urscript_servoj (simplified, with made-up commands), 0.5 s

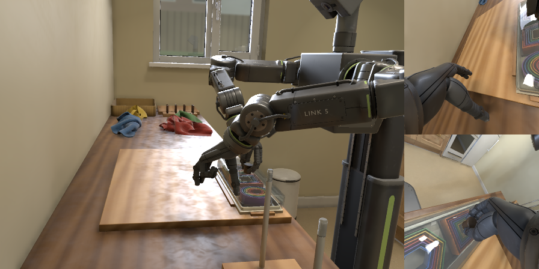R joints 92 11 -106 101 108 -42 -41, 372 122 84, 10 3 -99, -48 88 -3, 14, tips 12 27 103, 20 53 105, 5 53 105, -8 36 47, -18 35 43. L joints 102 75 -114 106 102 -41 -21, 498 303 105, 0 0 -100, -71 71 0, 81, tips 13 11 103, 20 -89 104, 5 -89 105, -8 -33 56, -18 -33 50. Torso joints 728. Base. Camera 653 1009 388, -16 -96 -22, -99 15 4
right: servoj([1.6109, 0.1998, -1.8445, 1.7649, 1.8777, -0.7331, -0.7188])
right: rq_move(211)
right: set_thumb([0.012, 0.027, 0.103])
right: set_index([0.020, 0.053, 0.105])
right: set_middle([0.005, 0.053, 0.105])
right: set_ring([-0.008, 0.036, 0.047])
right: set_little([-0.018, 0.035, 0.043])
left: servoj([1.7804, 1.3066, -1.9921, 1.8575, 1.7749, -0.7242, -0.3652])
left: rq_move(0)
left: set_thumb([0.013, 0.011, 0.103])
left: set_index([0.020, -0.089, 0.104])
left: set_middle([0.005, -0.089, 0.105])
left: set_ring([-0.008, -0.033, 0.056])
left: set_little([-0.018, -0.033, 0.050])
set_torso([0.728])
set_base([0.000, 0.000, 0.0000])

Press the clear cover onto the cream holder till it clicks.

right: servoj([1.5821, 0.1909, -1.8198, 1.7117, 1.9208, -0.7691, -0.7708])
right: rq_move(255)
right: set_thumb([0.014, 0.047, 0.096])
right: set_index([0.018, 0.042, 0.101])
right: set_middle([0.005, 0.042, 0.100])
right: set_ring([-0.008, 0.036, 0.046])
left: set_index([0.020, -0.090, 0.104])
